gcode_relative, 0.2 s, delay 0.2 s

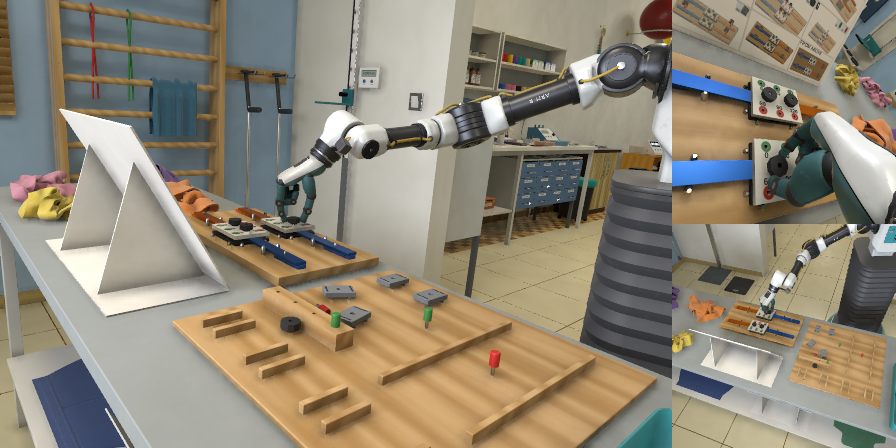R 386 -757 62, 0 0 -100, 64 -77 0, 15, tips 15 25 125, 15 66 126, 7 44 69, -10 42 62, -22 41 56. Base. Camera 1264 -149 315, -84 -48 -24, -51 86 7

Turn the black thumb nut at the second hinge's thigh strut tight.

G91 G1 X0.0 Y0.0 Z0.0 A0.0 B0.0 C0.0 S6.9
M100 (thumb) -8.4 6.6 0.1
M100 (index) 7.2 -5.9 0.1
